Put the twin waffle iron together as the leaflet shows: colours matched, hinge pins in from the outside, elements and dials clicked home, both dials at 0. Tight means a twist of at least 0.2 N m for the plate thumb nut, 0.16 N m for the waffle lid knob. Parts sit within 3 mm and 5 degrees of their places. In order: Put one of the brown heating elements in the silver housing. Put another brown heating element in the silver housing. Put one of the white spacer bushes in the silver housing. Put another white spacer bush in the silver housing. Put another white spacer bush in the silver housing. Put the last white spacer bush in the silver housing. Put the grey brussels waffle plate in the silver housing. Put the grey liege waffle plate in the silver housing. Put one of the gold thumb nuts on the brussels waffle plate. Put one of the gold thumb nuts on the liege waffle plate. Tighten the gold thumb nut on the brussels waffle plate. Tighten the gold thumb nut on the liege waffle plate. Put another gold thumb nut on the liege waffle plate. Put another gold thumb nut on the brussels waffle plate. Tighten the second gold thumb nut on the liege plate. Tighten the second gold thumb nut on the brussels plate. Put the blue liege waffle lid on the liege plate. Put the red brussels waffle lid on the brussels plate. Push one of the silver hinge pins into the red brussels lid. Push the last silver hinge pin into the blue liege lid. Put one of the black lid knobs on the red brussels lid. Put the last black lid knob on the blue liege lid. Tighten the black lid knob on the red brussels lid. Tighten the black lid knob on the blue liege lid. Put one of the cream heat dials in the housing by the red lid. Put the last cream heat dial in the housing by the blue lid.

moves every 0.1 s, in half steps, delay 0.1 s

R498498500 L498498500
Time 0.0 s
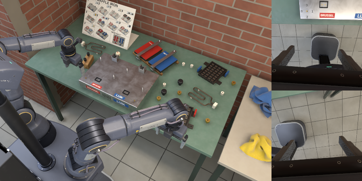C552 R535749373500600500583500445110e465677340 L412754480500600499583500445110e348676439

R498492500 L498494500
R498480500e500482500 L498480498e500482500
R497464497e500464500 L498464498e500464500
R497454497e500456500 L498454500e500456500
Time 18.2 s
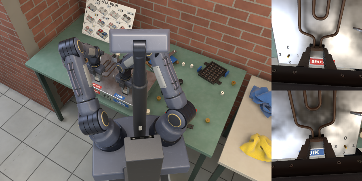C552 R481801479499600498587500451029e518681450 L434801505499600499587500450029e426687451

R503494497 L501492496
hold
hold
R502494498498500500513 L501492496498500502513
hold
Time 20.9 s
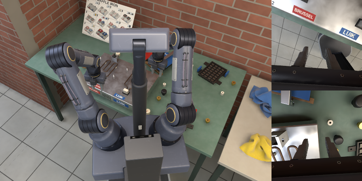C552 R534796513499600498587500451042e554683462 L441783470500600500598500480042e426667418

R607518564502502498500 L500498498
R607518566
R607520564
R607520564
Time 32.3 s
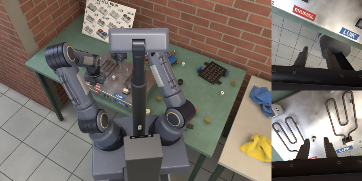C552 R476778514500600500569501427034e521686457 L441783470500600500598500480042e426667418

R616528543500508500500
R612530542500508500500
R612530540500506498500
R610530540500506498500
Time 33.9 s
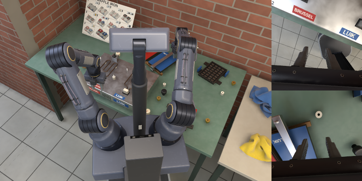C552 R571806552499600500553500415044e564716482 L441783470500600500598500480042e426667418

R548538516
R521520507
R506506501
R498498500
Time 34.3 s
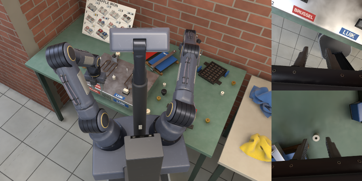C552 R580813555499600500551500414044e567725483 L441783470500600500598500480042e426667418

hold
hold
hold
R497498497
hold
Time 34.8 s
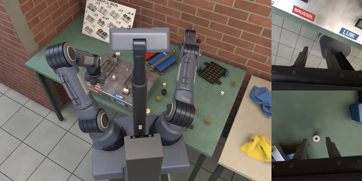C552 R580813555499600500551500414044e567725483 L441783470500600500598500480042e426667418

R497496497
hold
hold
hold
R500516498500500498500
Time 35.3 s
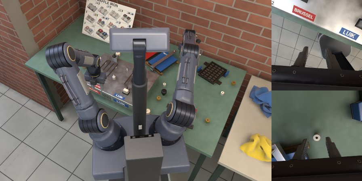C552 R580813555499600500551500414044e567724483 L441783470500600500598500480042e426667418

R500532498
R500540498
R500532498
R498518498
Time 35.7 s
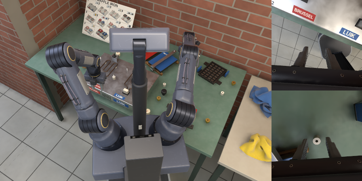C552 R580819555500600500551500414044e567729485 L441783470500600500598500480042e426667418

hold
R500498498
R500498498500500500460
R500498498500500500460
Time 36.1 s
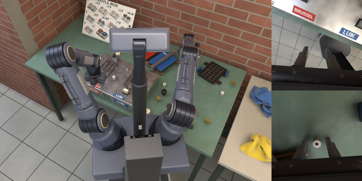C552 R580821555500600500551500414044e567730485 L441783470500600500598500480042e426667418

R499498496500500500460
hold
R500498498
R500498498500500500470
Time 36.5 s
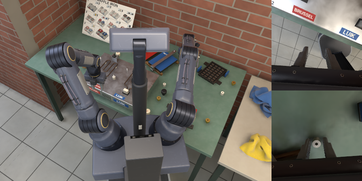C552 R580821555500600500551500414019e567730485 L441783470500600500598500480042e426667418

hold
hold
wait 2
R494470499502496500500
R481438502502488500500
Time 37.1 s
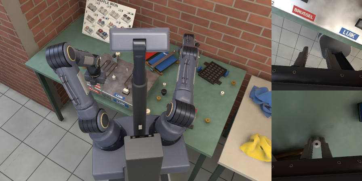C552 R579819555500600500552500414019e567728484 L441783470500600500598500480042e426667418

R450420506500466500500
R417424507498444500500
R392438508498424498500
R382454506500416498500
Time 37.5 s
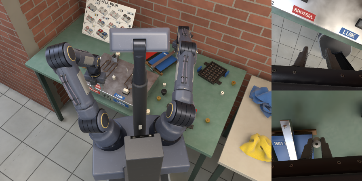C552 R564804557500600500580500440019e559718483 L441783470500600500598500480042e426667418

R378466498500410500500
R377472490500406502500
R381476483500406500500
R383476475500408500500
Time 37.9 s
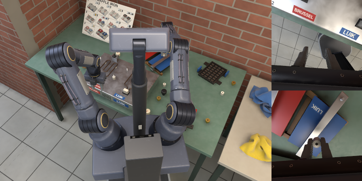C552 R537798556500600500600500505019e549714482 L441783470500600500598500480042e426667418

R384476467500408500500
R388478460500408500500
R392478452500408500500
R394478443498406500500
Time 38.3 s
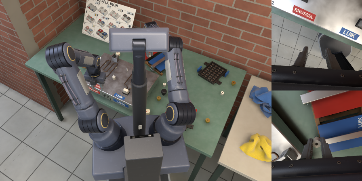C552 R513793548500600501574499568019e540707479 L441783470500600500598500480042e426667418

R395476435498406500500e475474482
R400476430500408500500
R406478425500410500500
R411478420500414500500
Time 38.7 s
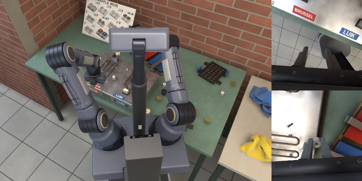C552 R491788533500600500512500599019e535701474 L441783470500600500598500480042e426667418

R431484430500432500500
R452486449500450502500
R476492470498474502500
hold
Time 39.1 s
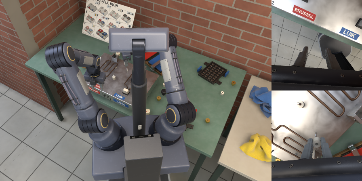C552 R479786522500600500474500597019e532697471 L441783470500600500598500480042e426667418

R500500498500500500500
hold
R504502499
R510518500
R516536503500498500500
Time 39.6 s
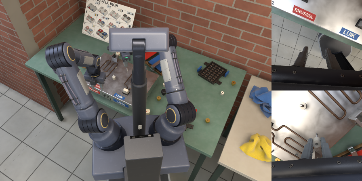C552 R479786522500600500474500597019e532698472 L441783470500600500598500480042e426667418

R512544503
R506538499
R503522497
hold
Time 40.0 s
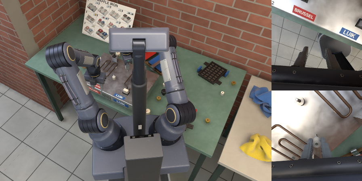C552 R481795522500600500473500596019e532701474 L441783470500600500598500480042e426667418

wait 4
R502498498
hold
hold
hold
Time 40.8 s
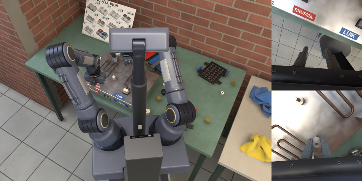C552 R482795522500600500473500596019e532701474 L441783470500600500598500480042e426667418

R502516498
R502532498
R502538498
R500532498
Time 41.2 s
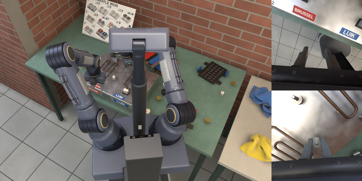C552 R482801522500600500473500596019e531704475 L441783470500600500598500480042e426667418

R500520498
hold
hold
R502500498502500500515
hold
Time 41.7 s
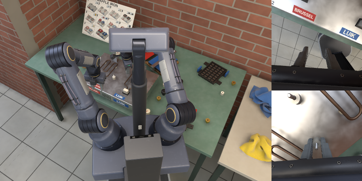C552 R482803522500600500473500596019e531705476 L441783470500600500598500480042e426667418

hold
hold
hold
hold
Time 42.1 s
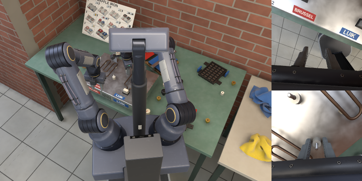C552 R482804522500600501473499596034e531705476 L441783470500600500598500480042e426667418

hold
R500498498
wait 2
R500464498
R503432497500502500500
R513434486500510500500
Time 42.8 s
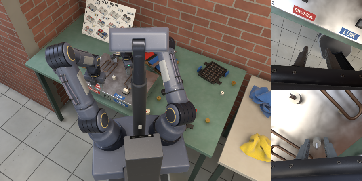C552 R482799522500600501473499596034e532701474 L441783470500600500598500480042e426667418

R524462474498520500500
R531480470500526500500
R533486468500530500500
R535488469500532500500
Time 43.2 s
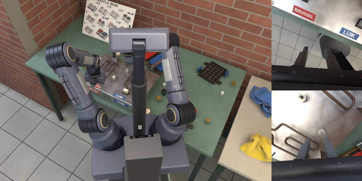C552 R487791518500600501488499599034e537693469 L441783470500600500598500480042e426667418

R541488470500536500500
R557488465500548500500
R573486463500566500500
R588484470500578502500
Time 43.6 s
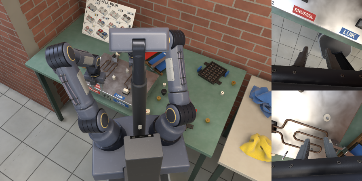C552 R497789511500600501521499598034e543684462 L441783470500600500598500480042e426667418

R596484484498584502500
R599484505498588500500
R601484524500590500500
R597486543500588500500
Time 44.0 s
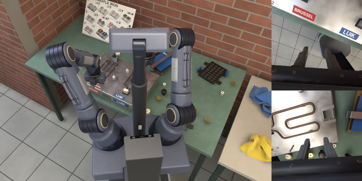C552 R518786510500600500575500566034e551678456 L441783470500600500598500480042e426667418

R590486556500582500500
R571490552500564500500
R552492544500546500500
R526494522500522500500
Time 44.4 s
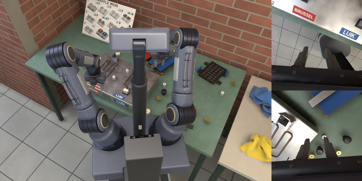C552 R535783521500600500599500517034e553680459 L441783470500600500598500480042e426667418

hold
hold
hold
hold
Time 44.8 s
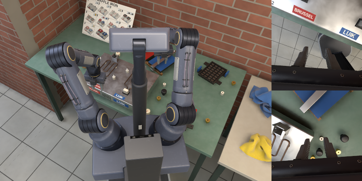C552 R537783523500600500599500511034e554681459 L441783470500600500598500480042e426667418

hold
R498500500
hold
hold
hold
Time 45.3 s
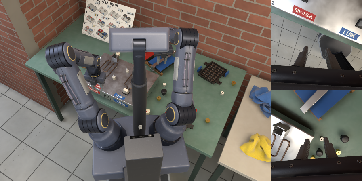C552 R536783523500600500599500511034e553681459 L441783470500600500598500480042e426667418

B500500499
B498501490
B495504475
B493507458
B491509445
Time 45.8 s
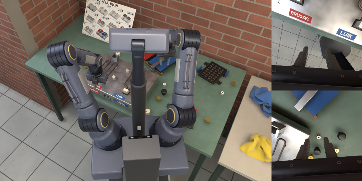C552 R545783518500600500600500504034e557681454 L446783472500600500596500473042e428667421

B489510438
B489510438
B490509442
B491507450
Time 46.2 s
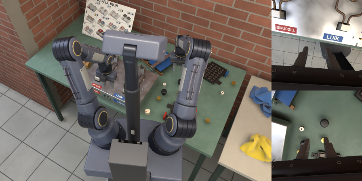C552 R565783503500600501599500486034e565681437 L459783475500600500590500456042e432667429

B494505466
B498502485
hold
hold
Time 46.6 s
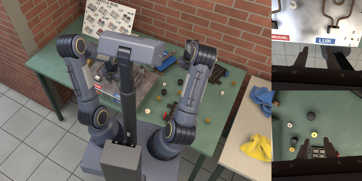C552 R571783498500600501598500480034e568681432 L464783476500600500587500450042e434667432

hold
hold
R528512494500500500510 L523502507500510500500
R559526492500502500500 L551506519500520500500
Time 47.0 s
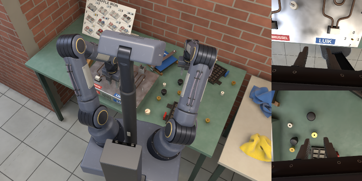C552 R573784497500600501598500480034e569681432 L465783477500600500586500448042e435667433

R590542489 L580510529500528500500
R605548486500502500500 L595510535500534500500
R618552484 L606510539502540500500
R616550484500502500500 L606512539502540500500
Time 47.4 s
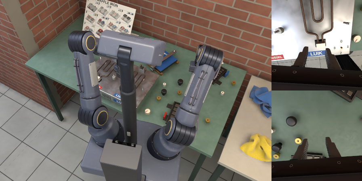C552 R595794495500600500598500478044e579688434 L485785485499600500570500429042e446672444

R616550484 L604512539500540500500
R614552483500504498500 L604512539500540498500
R610550485 L604512539500540498500
R607548486 L604512541502540498500
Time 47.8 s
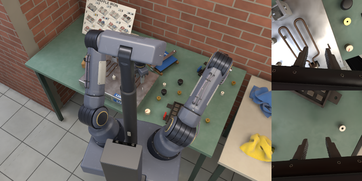C552 R620806492500600500597500476044e591700436 L507788494499600499546500411042e460681455

R591540487 L606514541502540498500
R564528489500502500500 L604520541500540500500
R532512495 L600532540500538500500
R509502498 L593546536502536498500
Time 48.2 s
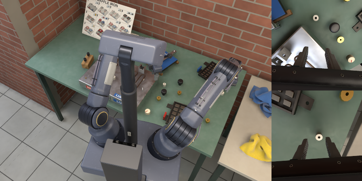C552 R635813490499600499597500475044e599709436 L531793503499600499517499402042e475695464

L570564527502528498500
L551580519502520498500
L527576510500512498500
L507558504
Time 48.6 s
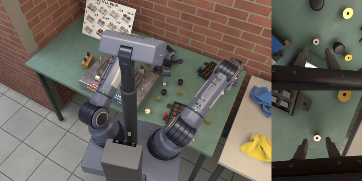C552 R635813490500600500597500475044e599709436 L543809508499600499501499400042e486712468

L498530502
hold
hold
hold
hold
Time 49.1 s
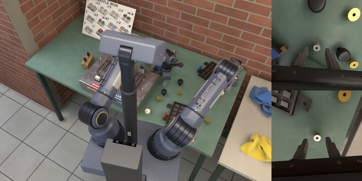C552 R635813490500600500597500475044e599709436 L543813508500600500501500400042e487714469

hold
L496498499
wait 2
L497498497
hold
R498500500 L498500498
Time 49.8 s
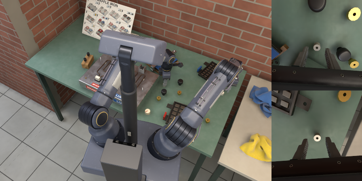C552 R635813490500600500597500475044e599709436 L542813508500600500501500400042e487714469

R498516498 L498514498
R501530496502500498500 L497530497
R500536498 L496538499
R498532498 L498534500
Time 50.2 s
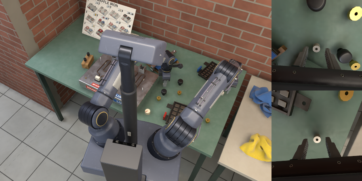C552 R635817490500600500597500475044e600712437 L542817508500600500501500400042e488717470

R498518500500500500500 L498520498
hold
R497498497
R497498497500500500460 L496498499502500500460
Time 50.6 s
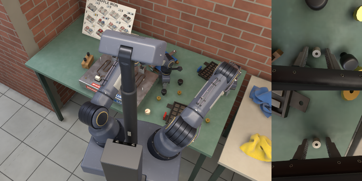C552 R635821490500600500597500475044e600714438 L542821508500600500501500400042e488719470

R498498500500500500460 L498498500502500500460
R498496500500500500460 L498498498500500498460
L498498498500500498460
L497498497500500500500
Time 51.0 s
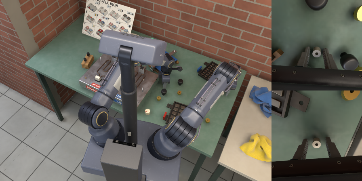C552 R635821490500600500597500475035e600714438 L542821508500600500501500400019e488718470

R497498497500500500472
hold
hold
L498498500
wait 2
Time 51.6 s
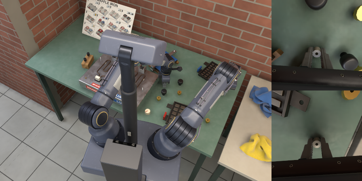C552 R635821490500600500597500475019e600714438 L542821508500600500501500400019e488718470

L498498498
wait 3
R486472499500498498500 L498468498
R468446497500496498500 L496432499
R433434496500490500500 L494398499
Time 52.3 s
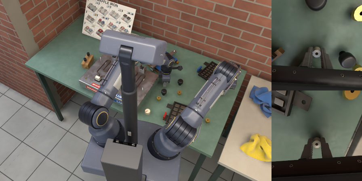C552 R632815490501600501597500477019e598708437 L542814508500600501501501400019e487714469

R401446493500482500500 L485388501
R380456495500478500500 L458390514500506500500
R373464493498478500500 L427404525500510500500
R373470493498480500500 L401434534498514500500
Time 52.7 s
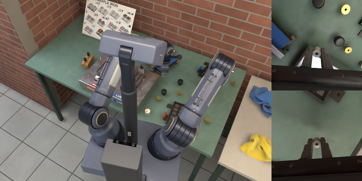C552 R609806489501600500600499491019e587694434 L534792511500600501497501400019e477700467

R372472495500478502500 L387458541500516502500
R373474493500478502500 L378478544500516502500
R373474493500478500500 L378486544500516500500
R371474493500478500500 L376490543500518500500
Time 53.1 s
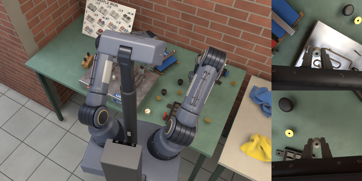C552 R582801488501600501600499507019e576685433 L509786520500600500485500401019e459694468

R371474493500478500500 L376490543500518500500
R373474493500478500500 L378490544500518502500
R371474493500478502500 L378488546500516502500
R373474493500478502500 L378488546502516500500
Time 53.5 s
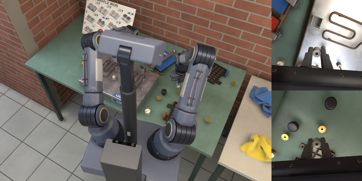C552 R554795486500600501597499523019e564680432 L483784530500600500472500404019e444694468

R373474493500478500500 L378490544502518500500
R375474494500478500500 L380490544500518502500
R377476494500480500500 L380492544500516502500
R378476495500480502500 L385496543500516500500
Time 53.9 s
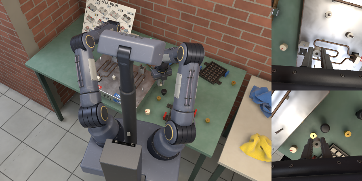C552 R527790485501600501592499539019e551678432 L457782539500600500460500408019e432697469

R381476493500480502500 L387502539502516500500
R403480494500482500500 L410512530502514500500
R432486494500488500500 L442520520502508502500
R464492496 L473514511500504502500
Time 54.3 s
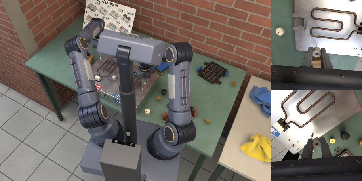C552 R506786484501600500587499550019e541679433 L437785546500600500452501412019e425704471

R490496498500498502500
hold
hold
hold
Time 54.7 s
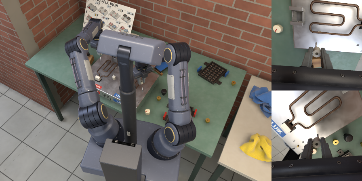C552 R504786484500600500586500551019e541679433 L436785547500600500451500413019e425705472

hold
R505498497 L503498497
L505498497
L505496497
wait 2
